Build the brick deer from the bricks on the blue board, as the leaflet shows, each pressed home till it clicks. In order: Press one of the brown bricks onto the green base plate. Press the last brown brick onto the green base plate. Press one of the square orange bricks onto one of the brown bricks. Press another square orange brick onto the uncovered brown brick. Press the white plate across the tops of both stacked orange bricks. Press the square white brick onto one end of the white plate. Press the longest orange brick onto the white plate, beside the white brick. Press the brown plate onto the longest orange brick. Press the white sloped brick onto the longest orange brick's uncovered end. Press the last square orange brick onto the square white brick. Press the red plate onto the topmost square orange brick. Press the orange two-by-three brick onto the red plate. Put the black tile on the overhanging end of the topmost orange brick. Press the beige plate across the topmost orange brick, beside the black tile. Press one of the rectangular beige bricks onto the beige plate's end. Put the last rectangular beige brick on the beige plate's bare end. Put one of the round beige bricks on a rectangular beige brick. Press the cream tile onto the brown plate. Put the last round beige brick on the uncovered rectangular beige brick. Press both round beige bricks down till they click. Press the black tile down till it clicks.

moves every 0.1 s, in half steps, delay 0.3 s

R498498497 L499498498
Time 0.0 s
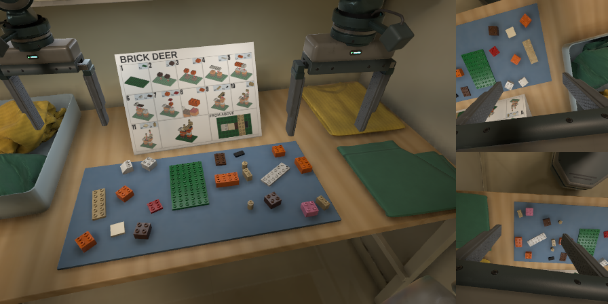C542 R543583358500600500400500491128e588499287 L410590374500600500400500491128e340533327

hold
R501498497
R506496494
R512496493501502502500
R517494490501504502500 L498498497
R522494487501504502500e511504484
R525494483501504502500e514506480
R530496480500504504500e518510475
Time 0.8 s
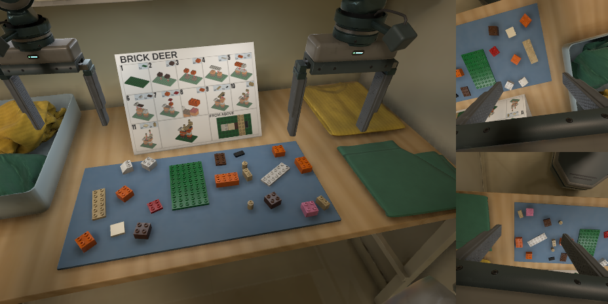C542 R544583358499600500400499491128e589499287 L410590374500600500400500491128e341533327

R533498478500506504500e522514471
R536500474500506504500e525518469
R536500471500506504500e528522465
R537502469500506507500e529526462
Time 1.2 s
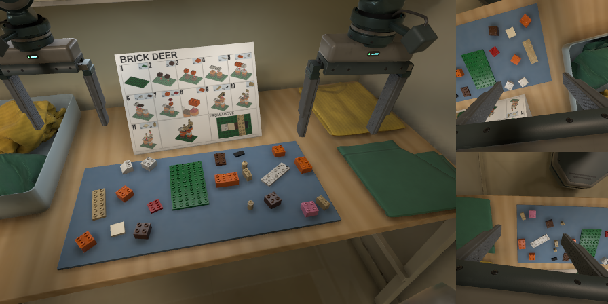C542 R548582356498600500400498493128e592501282 L410590374500600500400500491128e340533327

R538506466499506510500e532532460
R537510464499504510500e534536459
R534514463499504510500e535542461
R531518463500502512500e533548462
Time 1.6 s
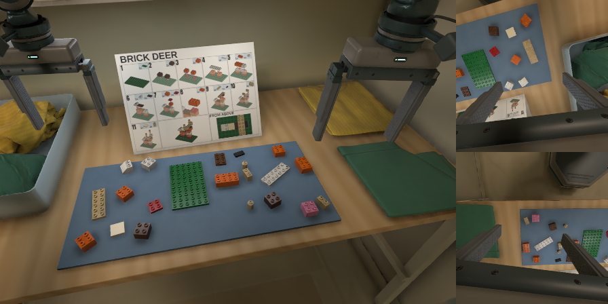C542 R555583351494600501400494497128e597505275 L410590374500600500400500491128e340533327

R525522464498502513500e534552463
R520524463498500515500e533558466
R513528464498498515500e532564472
R505534465499496517500e530570475
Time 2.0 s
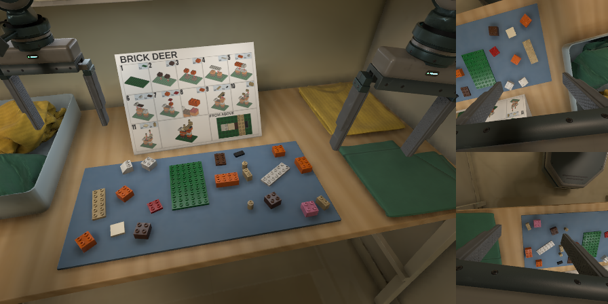C542 R562586345485599501401485500128e606515264 L410590374500600500400500491128e340533327

R497536467499494517500e528574481
R489538469497492518500e526580489
R480540475497490518500e523580496
R472542477498488520500e520586502
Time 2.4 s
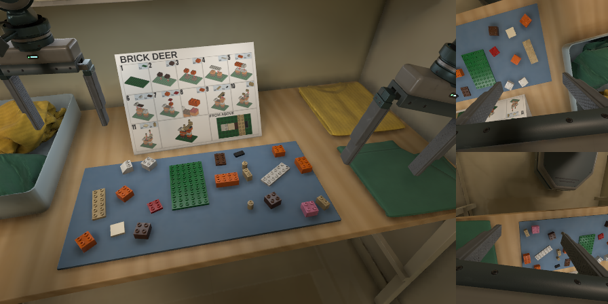C542 R564591340477597500403477499128e610525260 L410590374500600500400500491128e340533327

R463540480498484520500e516588511
R456538484498480520500e513594522
R448538491500478519500e509596534
R444540501500476516500e505598544
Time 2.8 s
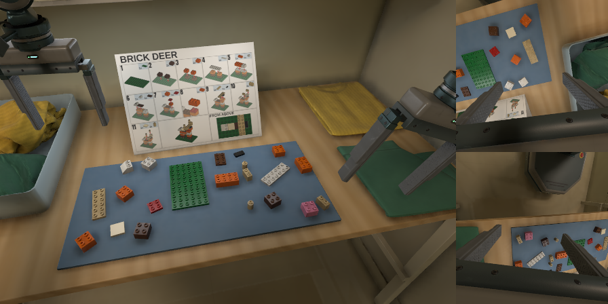C542 R562598335465594497406465494128e615538257 L410590374500600500400500491128e340533327

R443544513504476514500e498598555
R439548527507474512500e492596568
R435548536508472509500e485594576
R429544540509470507500e476580589
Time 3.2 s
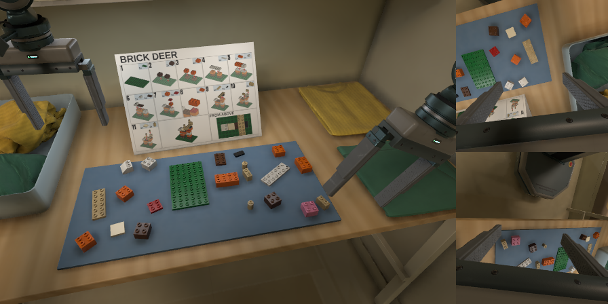C542 R554605334455589492413455483128e616553261 L410590374500600500400500491128e340533327

R423538543511470503500e471568592
R420532545512468500500e463556599
R419526544512466500500e459544599
R416520543512466497500e454532602
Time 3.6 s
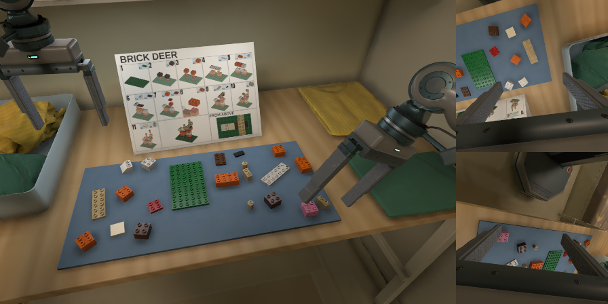C542 R541615341451586487421450465128e613572278 L410590374500600500400500491128e340533327

R415516541513466495500e449522602
R417510540514466492500e445510603
R420504538515466491500e445500596
R423498539517466490500e443488592
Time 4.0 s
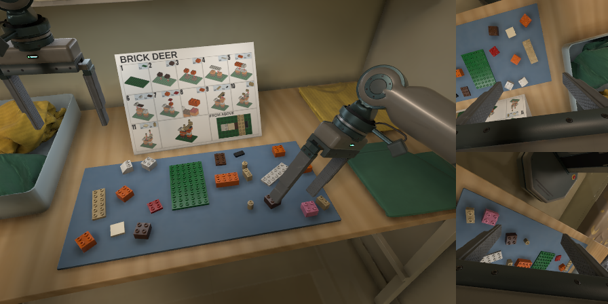C542 R527620349455588483430454446128e605578295 L410590374500600500400500491128e340533327

R428496536516468488500e441480589
R432492534515468486500e439474585
R437490531516470484500e441470577
R443486529516472484500e439462574
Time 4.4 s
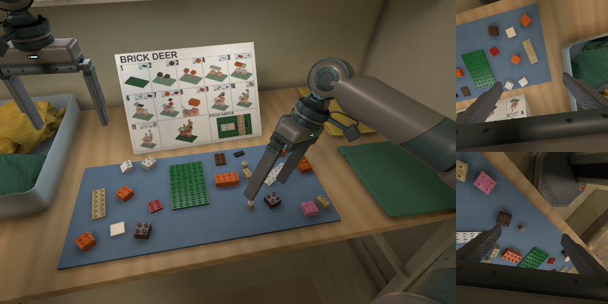C542 R515621355463591482439461431128e598578307 L410590374500600500400500491128e340533327

R446484527516474484500e445462563
R453484526516476484500e444460559
R457482526516476484500e446458551
R465482523514478485500e451458546
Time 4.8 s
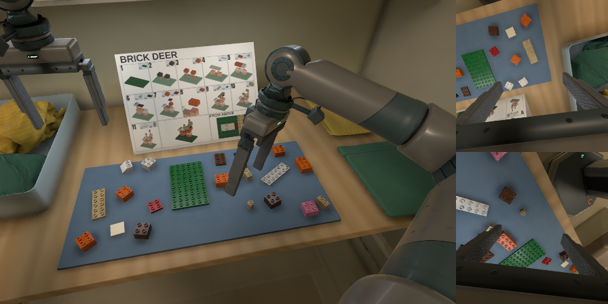C542 R504620361474595484451473417128e588572321 L410590374500600500400500491128e340533327

R468480521512480486500e454458539
R474484518512484486500e458464535
R475482517511486487500e459462529
R480486514511488487500e464468526
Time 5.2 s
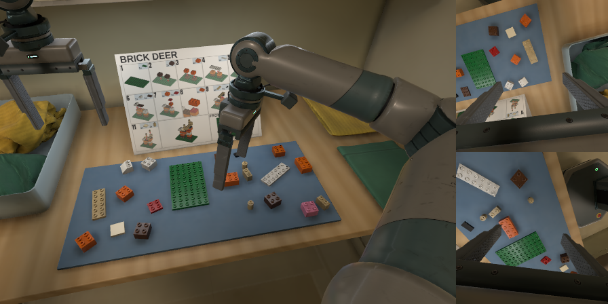C542 R496617366486599490462485409128e578564331 L410590374500600500400500491128e340533327

R484488512508490490500e469474518
R487486510507490491500e473474516
R491490505506492494500
R493490504504494495500
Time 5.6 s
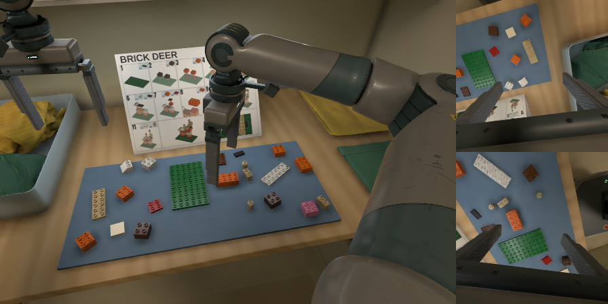C542 R492615369495600496470494405128e571558336 L410590374500600500400500491128e340533327

hold
R498496501
R500498500502500499500
R499498498
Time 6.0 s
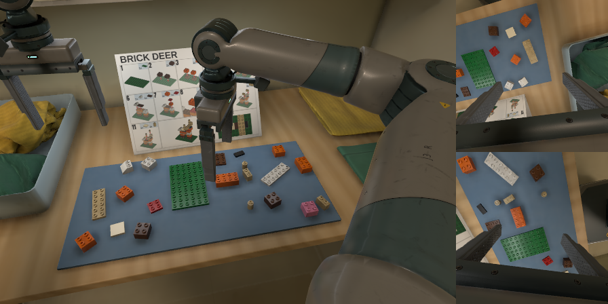C542 R490613371500600499475499403128e568554338 L410590374500600500400500491128e341534327

hold
hold
hold
hold
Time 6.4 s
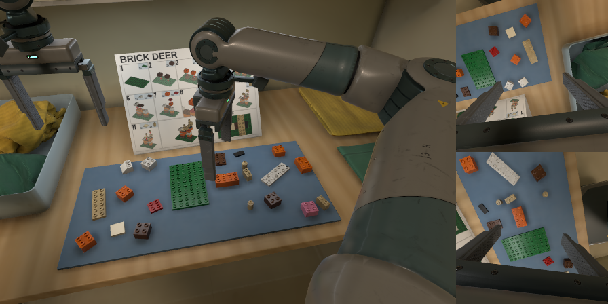C542 R490613371500600500475500403128e568554338 L410590374500600500400500491128e341534327

R498496497
hold
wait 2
R529498490500488500460 L526502473500502500460
R560500483500472500460 L553510445500504500460
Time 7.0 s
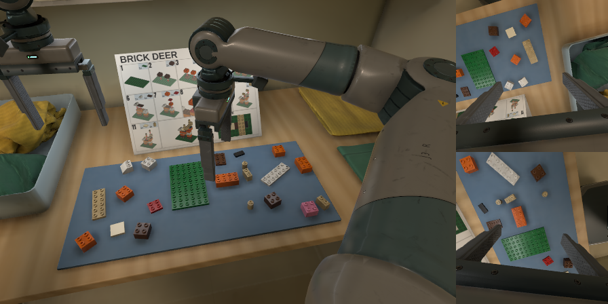C542 R490613371500600500475500403128e567554338 L410590374500600500400500491128e341534327

R592512475500456500460 L582528419500508500460
R606528471500444500460e583522436 L594548407500510500460e538512524
R606546471500436500461e582528430 L594574407500512500467e543524530
R598560474500434500500e574532433 L589592412500512500500e551538535
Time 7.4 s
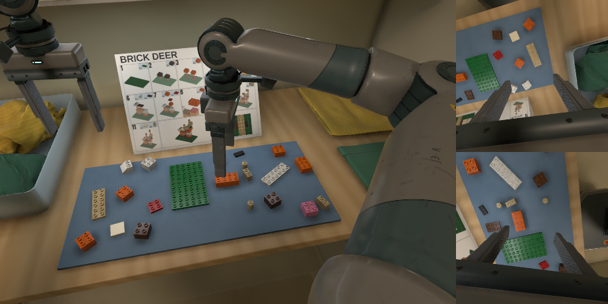C542 R495613369500600500485500401088e571554336 L416591369500600500400500492080e342533327

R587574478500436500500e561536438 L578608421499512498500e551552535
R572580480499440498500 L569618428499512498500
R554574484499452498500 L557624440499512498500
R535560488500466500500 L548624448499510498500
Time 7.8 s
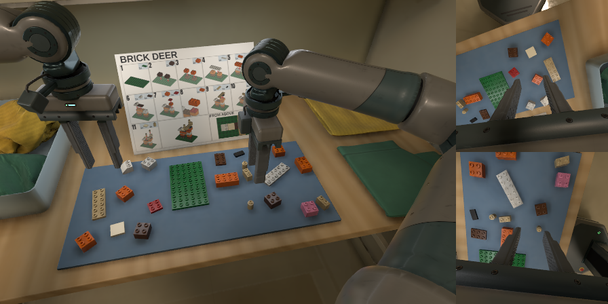C542 R516623364499600500527500404048e589560321 L434607352499600501400499500047e351539333

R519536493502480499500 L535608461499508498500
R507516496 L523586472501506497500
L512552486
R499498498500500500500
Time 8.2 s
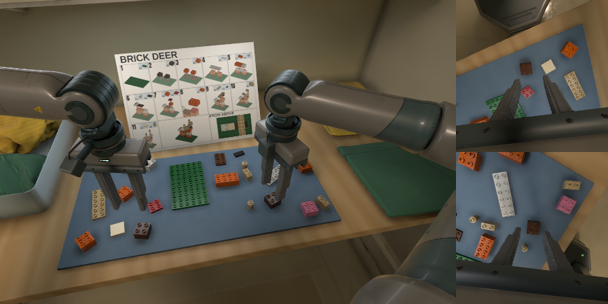C542 R523634363500600499548500412048e593565316 L443626344499600500400499506047e358548338

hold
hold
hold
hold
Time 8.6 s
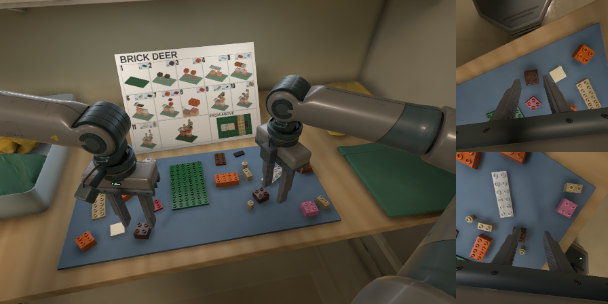C542 R524635363500600500550500413048e594565315 L445636341500600500400500508047e361556339

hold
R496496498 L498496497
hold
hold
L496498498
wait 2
